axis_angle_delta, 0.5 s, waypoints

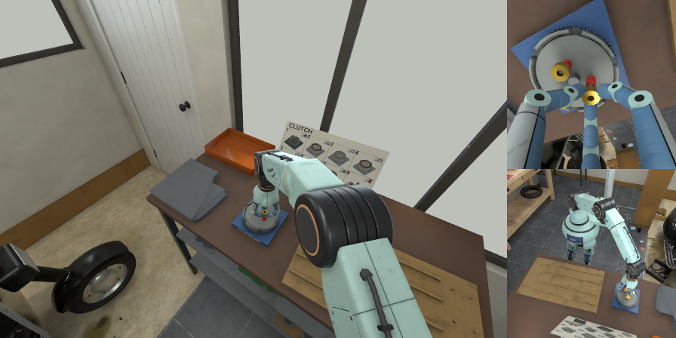R 444 481 101, 0 1 -100, -81 -59 0, 16, tips 0 -17 146, 14 8 146, -14 7 146. Base. Camera 36 256 776, 59 40 -70, 56 -83 0

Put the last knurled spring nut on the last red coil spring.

position: 0.0 0.1 -1.1; rotation: 0.68 -0.71 -0.19 0.1; gripper: 0.2; thumb: 0.0 1.6 -0.8; index: -2.0 -1.2 -1.3; middle: 1.9 -1.1 -1.3
base: 0.0 0.0 0.0
